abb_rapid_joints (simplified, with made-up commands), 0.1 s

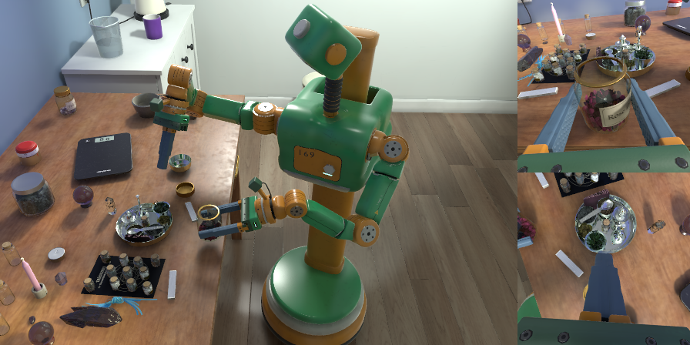R joints 87 84 -37 109 -87 109 25, 349 -347 139, 52 -1 -85, -3 -100 -1, 0. L joints 41 -1 -47 102 -145 52 1, 418 -182 58, 45 -85 -26, -88 -47 -1, 60. Torso joints 559. Camera 1015 269 812, -69 -35 -63, -45 90 -1
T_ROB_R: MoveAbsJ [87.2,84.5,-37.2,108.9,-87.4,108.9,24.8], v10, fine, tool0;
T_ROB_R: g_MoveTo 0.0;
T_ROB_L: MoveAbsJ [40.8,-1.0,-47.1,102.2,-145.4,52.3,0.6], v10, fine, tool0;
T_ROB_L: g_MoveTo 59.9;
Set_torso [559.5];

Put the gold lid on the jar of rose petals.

T_ROB_R: g_MoveTo 1.1;
T_ROB_L: MoveAbsJ [40.8,-1.0,-47.1,102.2,-145.5,52.4,0.6], v10, fine, tool0;
T_ROB_L: g_MoveTo 50.0;
